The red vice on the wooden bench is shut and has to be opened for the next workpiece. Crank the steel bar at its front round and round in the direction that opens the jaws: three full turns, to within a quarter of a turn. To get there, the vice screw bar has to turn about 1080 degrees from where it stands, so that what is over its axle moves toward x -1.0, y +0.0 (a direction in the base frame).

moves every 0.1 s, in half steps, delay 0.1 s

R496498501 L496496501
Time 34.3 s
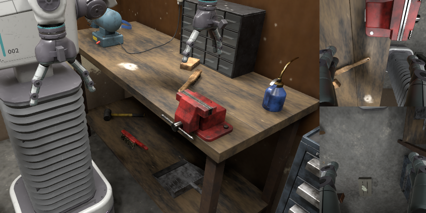C531 R437587410500600500582500558126t500425646i512574647m488574647e343543391 L535585477500600500418500442126t500575645i512426647m488426647e501517565

R498498501500500497500
R501502502502500496500
R506506505505502491500
R513512507509504483500
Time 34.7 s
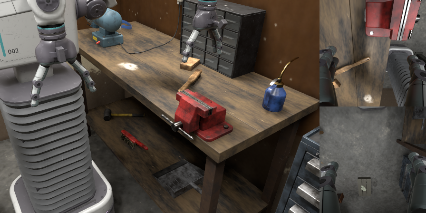C531 R437588410502600501582498557126t500425646i512574647m488574647e342544391 L535584477500600500418500442126t500575645i512426647m488426647e501517565

R517518509514504476500
R521524511518504471500
R525526513517504467500
R528528514519506465500
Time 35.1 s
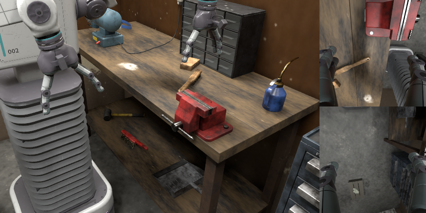C531 R443592412520597511581477554126t500425646i512574647m488574647e338550389 L535584477500600500418500442126t500575645i512426647m488426647e501517565

R528528514519506465500
R528530514519506465500e466548496
R528532514520506464500
R528532514520504464500
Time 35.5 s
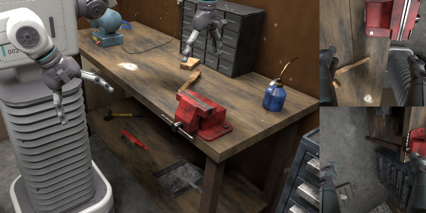C531 R450599415543587522575451545126t500425646i512574647m488574647e331560388 L535584477500600500418500442126t500575645i512426647m488426647e501517565

R528530514520504464500 L498496501
R528530514519506465500
R528530514519506465500
R529532515520506464500
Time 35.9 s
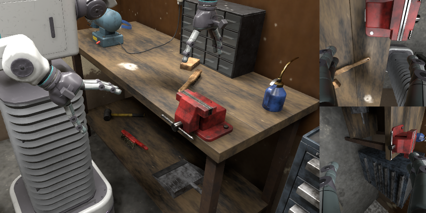C531 R457605418564570531561429534126t500425646i512574647m488574647e324572389 L535584477500600500418500442126t500575645i512426647m488426647e501517565

R529530515519506465500
R529532515519506465500
R531532517520506464500e497556520 L496496501
R529532515520506464500
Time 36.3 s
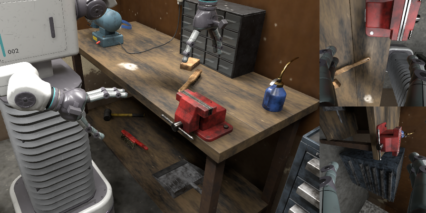C531 R465612421580547537542412521126t500425646i512574647m488574647e321585392 L535584477500600500418500442126t500575645i512426647m488426647e501517565

R531530517519504465500
R532530518519504465500
R533528517519506465500
R532528518519506465500
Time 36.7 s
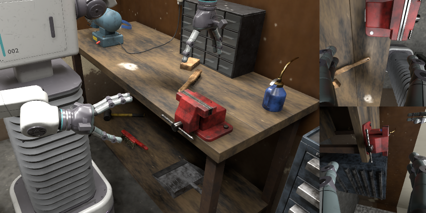C531 R472618425590520539519402507126t500425646i512574647m488574647e323596397 L535584477500600500418500442126t500575645i512426647m488426647e501517565

R534526522519506465500
R536524523519506465500
R533520520518506468500
R529518518515506471500
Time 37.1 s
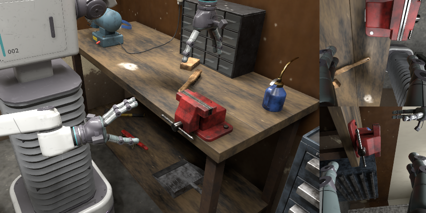C531 R480623429593492536495400492126t500425646i512574647m488574647e329621415 L535584477500600500418500442126t500575645i512426647m488426647e501517565

R525514519513504475500
R519506515510504480500
R513500510509502485500
R506500508505502491500
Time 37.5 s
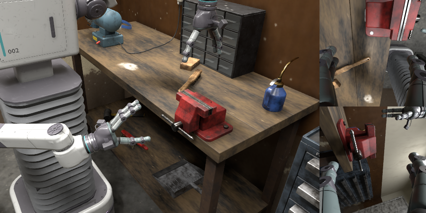C531 R486626432591474531478404484126t500425646i512574647m488574647e338634437 L535584477500600500418500442126t500575645i512426647m488426647e501517565

R502498506
hold
hold
hold
hold
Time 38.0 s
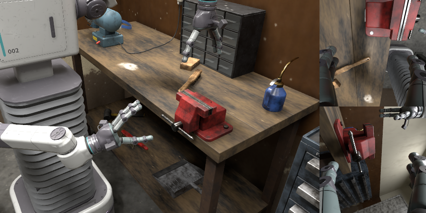C531 R486626433591471530475405482126t500425646i512574647m488574647e341635441 L535584477500600500418500442126t500575645i512426647m488426647e501517565

hold
R496494501
R496492501
hold
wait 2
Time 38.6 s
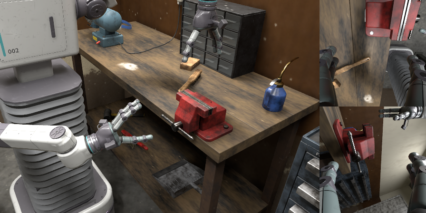C531 R486625433591471530475405483126t500425646i512574647m488574647e340635441 L535584477500600500418500442126t500575645i512426647m488426647e501517565

R525504509502500499500
R554512514
R579516510500500497500e595476518
R588516493e606460507
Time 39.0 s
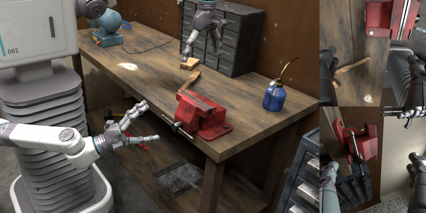C531 R494628434590470530474405482126t500425646i512574647m488574647e346634443 L535584477500600500418500442126t500575645i512426647m488426647e501517565

R585502473e608444493
R577484456e603430483
R557460453e579432475
R541442461
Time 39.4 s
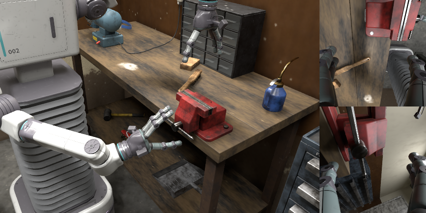C531 R513626427590469530473405482126t500425646i512574647m488574647e372620441 L535585477500600500418500442126t500575645i512426647m488426647e501517565

R521436471
R508432484
R494424499
R482414516e465512474
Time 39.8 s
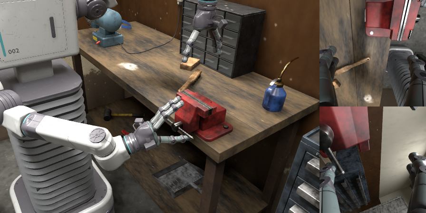C531 R516615422590470530474405482126t500419643i512574647m488574647e374617438 L535585477500600500418500442126t500575645i512426647m488426647e501517565

R463416541t500508504
R448432563t500511505
R440464579t500512505
R438494586t500512505e438532498
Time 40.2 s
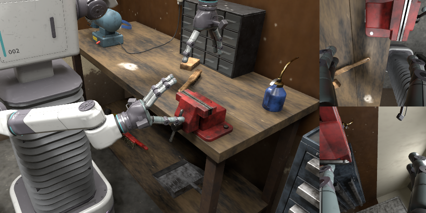C531 R509601430591470529474405484126t500420643i512574647m488574647e363622432 L535584477500600500418500442126t500575645i512426647m488426647e501517565

R445530580
R454562565
R473586541
R489598516t500494498e503528566
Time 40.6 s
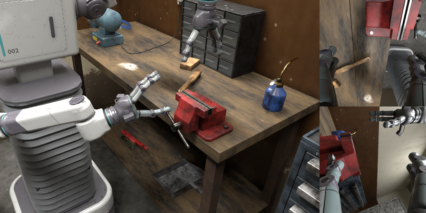C531 R499609444590469530473405484121t500436649i512574647m488574647e351629435 L535584478500600500418500442126t500575645i512426647m488426647e501517565

R511596484t500490497
R530586457t500486495
R546564435t500484494
R553536421t500482493
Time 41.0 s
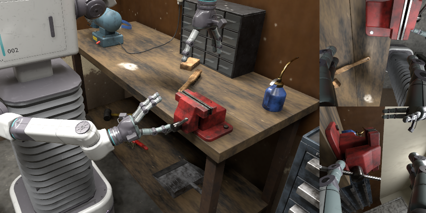C531 R503626440590469531474405481122t500435649i512574647m488574647e356632446 L535584478500600500418500442126t500575645i512426647m488426647e501517565

R552498420t500485494
R544462423t500490495e565434457 L496496501
R532428443e539448455
R518410461t500502501
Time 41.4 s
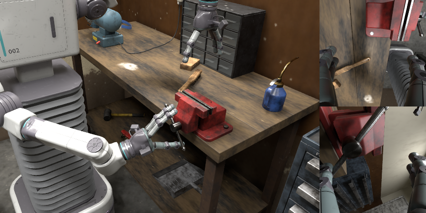C531 R514624425590469531474405480126t500415640i512574647m488574647e371621442 L536585477500600500418500442126t500575645i512426647m488426647e501516565

R497402490t500507504
R478400517t500512506 L496494501
R458414547t500516508e442524471
R447436569t500519509
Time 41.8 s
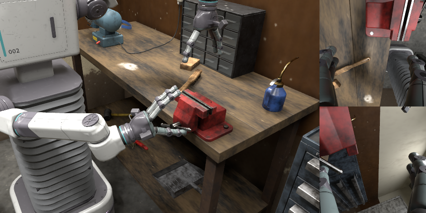C531 R513606423591470530474405483126t500411638i512574647m488574647e368620435 L536585477500600500418500442126t500575645i512426647m488426647e501517565

R439470585t500519509 L495496504
R439502588t500518508
R449540577t500512505
R460572559e465540550 L498498501
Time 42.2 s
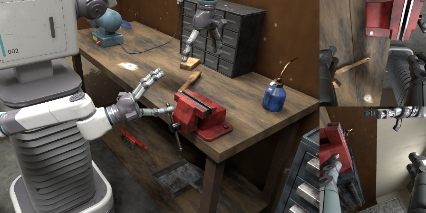C531 R500604440591470530473405484121t500435649i512574647m488574647e351628434 L535584477500600500418500442126t500575645i512426647m488426647e501517565

R479592531t500498499e486534561
R496600505t500492498e510524563
R516596475t500487496
R533586452t500483495 L498498501
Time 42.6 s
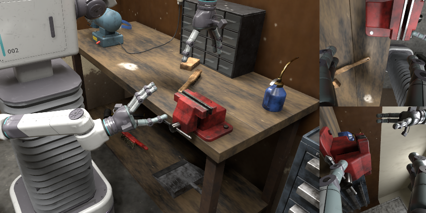C531 R498619444590469530473405482115t500441651i512574647m488574647e350633442 L535584477500600500418500442126t500575645i512426647m488426647e501517565

R548558431t500481493
R553530419t500480492
R552490420t500483493e576438464
R544456426t500490495e561436455
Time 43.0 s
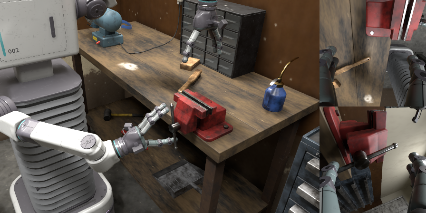C531 R508628430590469531474405480126t500423644i512574647m488574647e364627445 L536585477500600500418500442126t500575645i512426647m488426647e501517565

R527426449
R511406471t500502501
R492400499t500508504
R474402525t500513507e458512469
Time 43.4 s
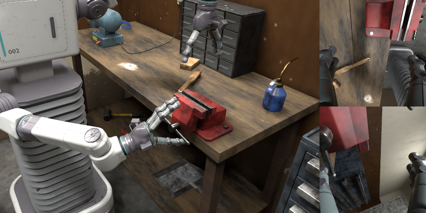C531 R514614421590470530475405482126t500409637i512574647m488574647e371619437 L535585477500600500418500442126t500575645i512426647m488426647e501517565

R457422553t500517509e444520473
R446446574t500519510 L496494501
R438480586t500519509
R440512589t500517507
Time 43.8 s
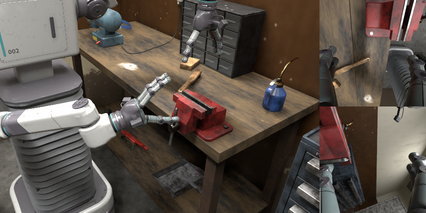C531 R505601430591470529474405484126t500420643i512574647m488574647e359623431 L535584477500600500418500442126t500575645i512426647m488426647e501517565

R451552573t500511504e455540537
R465578552t500503501
R483598523t500497499
R502602499t500491498 L497498500
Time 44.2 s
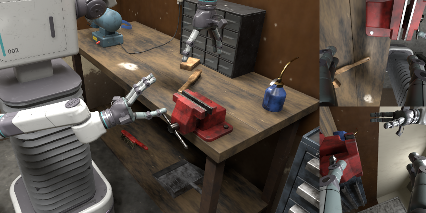C531 R496613444590469530473405483116t500440650i512574647m488574647e348633441 L535584477500600500418500442126t500575645i512426647m488426647e501517565

R523594467t500487496e545498539
R538578445t500483495
R549550427t500481493
R555522417t500481492
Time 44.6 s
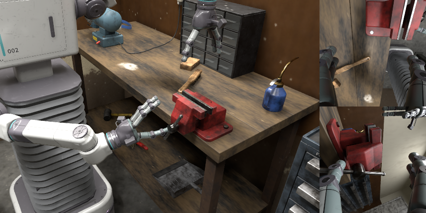C531 R502627437590469531474405481123t500434649i512574647m488574647e355632445 L535584478500600500418500442126t500575645i512426647m488426647e501517565

R549486422t500486493
R536460435t500492496
R523448457t500498499
R510450474t500503502e516472475
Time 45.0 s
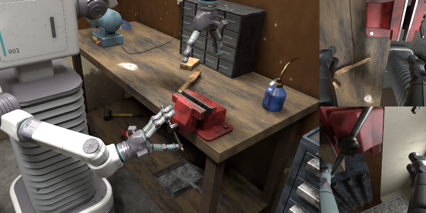C531 R511624422590469530474405481126t500415640i512574647m488574647e370622441 L535585477500600500418500442126t500575645i512426647m488426647e501516565

R504468489t500507504e508484481 L497496502
R499486496t500509505e507492492
Rt500510505e506496501
Rt500508504
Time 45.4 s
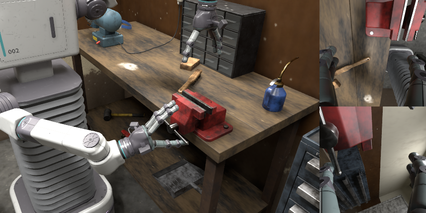C531 R513619420590470530474405482126t500420643i512574647m488574647e371619437 L535585477500600500418500442126t500575645i512426647m488426647e501517565

Rt500508503
R492494499t500507503
R481494492t500506502
R464496477t500505502 L496496501
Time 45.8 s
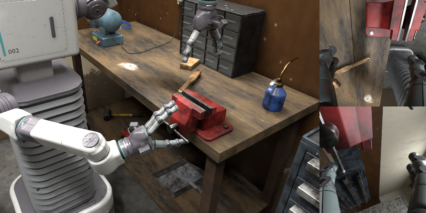C531 R512618420590470530474405482126t500424645i512574647m488574647e371619437 L535585477500600500418500442126t500575645i512426647m488426647e501517565

R441498460
R421498447t500501500e440522471
R414498440t500497499e433518468
R420496445e441512472
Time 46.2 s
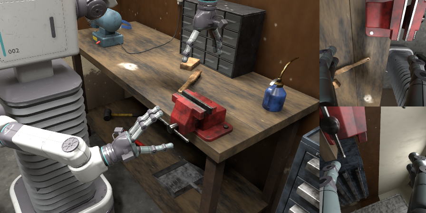C531 R500618411591470530474405482126t500428647i512574647m488574647e361623433 L535584477500600500418500442126t500575645i512426647m488426647e501517565

R437496458t500497499
R459496473
R480496487
hold
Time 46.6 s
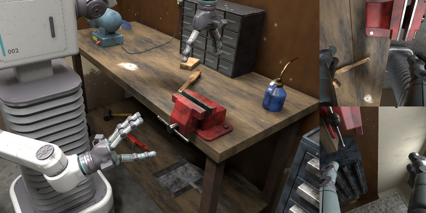C531 R489618403590470530474405482126t500425646i512574647m488574647e350626429 L535584477500600500418500442126t500575645i512426647m488426647e501517565

hold
L496496501
hold
hold
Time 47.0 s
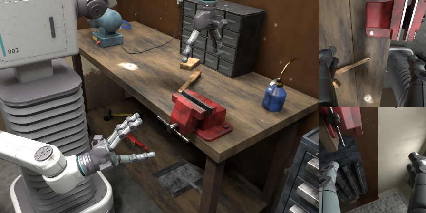C531 R488618402590470530474405482126t500425646i512574647m488574647e350626429 L535585477500600500418500442126t500575645i512426647m488426647e501517565

hold
hold
hold
hold
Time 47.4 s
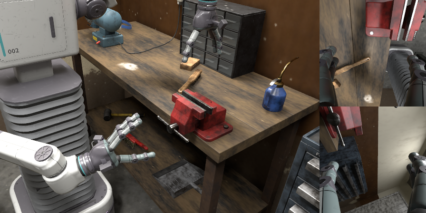C531 R488619402590470530474405482126t500425646i512574647m488574647e350626429 L535585477500600500418500442126t500575645i512426647m488426647e501517565

done
